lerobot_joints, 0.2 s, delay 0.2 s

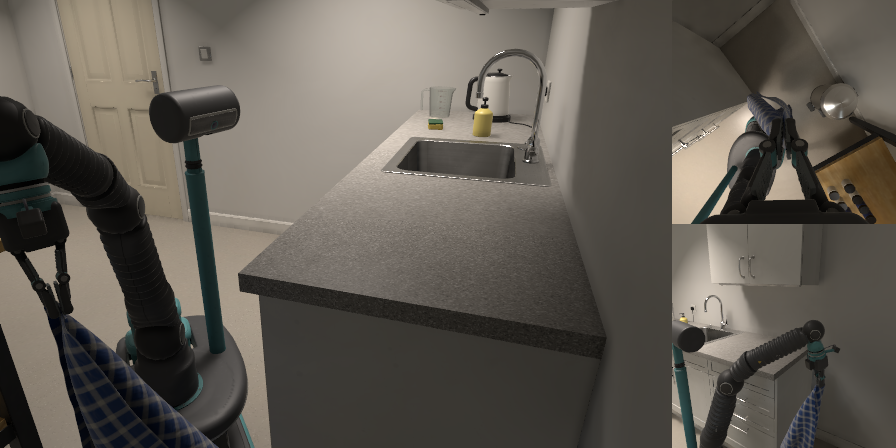R joints 19 11 50 9 108 152, 525 -124 998, 24 8 -97, 22 -98 -2, 2. Torso joints 139. Camera 1159 -19 1333, -83 40 -39, 44 90 -1
{"j1.pos": 19.1, "j2.pos": 11.0, "j3.pos": 49.6, "j4.pos": 9.1, "j5.pos": 107.6, "j6.pos": 152.0, "grip.pos": 2, "t1.pos": 139.4}

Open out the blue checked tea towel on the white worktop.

{"j1.pos": 15.9, "j2.pos": 1.0, "j3.pos": 64.0, "j4.pos": 6.0, "j5.pos": 110.3, "j6.pos": 157.0, "grip.pos": 0, "t1.pos": 139.4}
